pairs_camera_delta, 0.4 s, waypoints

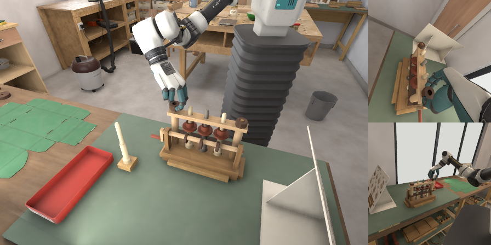R -29 -63 643, -1 77 64, 65 49 -58, 25, tips 16 26 124, 24 65 125, 7 68 125, -10 43 56, -22 42 51. Base. Camera 607, 1 -76 -65

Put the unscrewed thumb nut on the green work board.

position x=-1 y=-6 z=-7 rotation rx=-0.1 ry=+0.2 rz=+0.1 grip=-15 thumb thumb_x=-1 thumb_y=+14 thumb_z=-4 index index_x=-1 index_y=-6 index_z=-2 middle middle_x=-1 middle_y=-8 middle_z=-3 ring ring_x=+0 ring_y=+0 ring_z=+0 little little_x=+0 little_y=+0 little_z=+0 | base forward=+0 left=+0 turn_left=+0.0
